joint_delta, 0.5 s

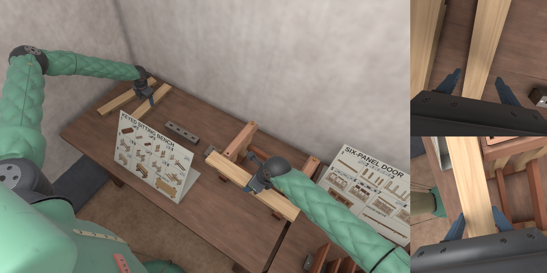R joints 90 42 -109 118 -92 56 157, 635 -58 262, -4 31 -95, 99 12 0, 58. L joints 83 69 -123 76 98 -51 16, 690 734 59, 0 0 -100, 18 -98 0, 78. Torso joints 878. Base. Camera 234 -222 1193, 38 40 -83, 71 -70 -1

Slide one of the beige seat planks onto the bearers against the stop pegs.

R500500500500500500500490 L496499502493502499497500 B500500500
